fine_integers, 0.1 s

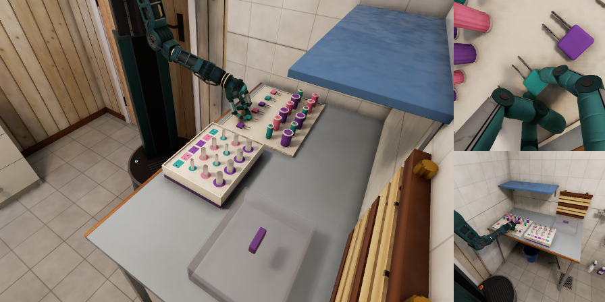R 525 248 872, 47 33 -82, -67 -47 -57, 33, tips 0 30 106, 20 11 153, -20 11 153. Base. Camera 1219 -283 1468, -62 39 -68, 50 87 4
52524,24834,87239,-22807,11947,-3767,3337,0,2960,10631,1964,1134,15259,-1964,1134,15252,0,0,0

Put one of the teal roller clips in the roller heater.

52526,24836,87388,-22807,11947,-3768,1862,0,2948,10627,597,353,14586,-600,355,14583,0,0,0
